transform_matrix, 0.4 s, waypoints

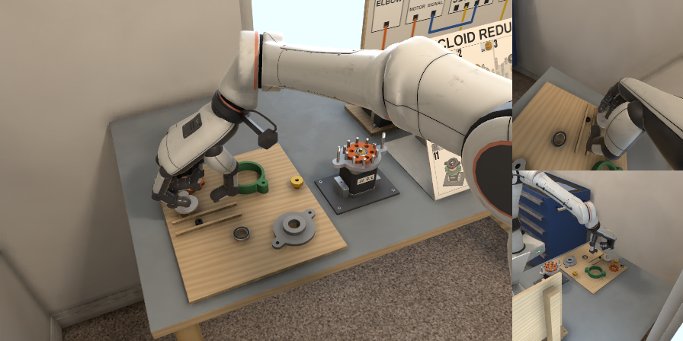R 649 143 61, 3 -3 -100, 37 93 -2, 18, tips 24 39 154, 24 94 156, 9 61 106, -14 57 94, -30 56 85. Camera 107 315 635, 65 -35 -67, -53 -85 -7
matrix: -0.930 0.365 0.033 0.649 0.364 0.931 -0.034 0.143 -0.043 -0.020 -0.999 0.061; gripper: 0.018; thumb: 0.024 0.039 0.154; index: 0.024 0.094 0.156; middle: 0.009 0.061 0.106; ring: -0.014 0.057 0.094; little: -0.030 0.056 0.085

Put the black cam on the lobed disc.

matrix: -0.945 0.324 0.036 0.653 0.324 0.946 -0.016 0.154 -0.039 -0.004 -0.999 0.029; thumb: 0.024 0.038 0.154; index: 0.024 0.095 0.156
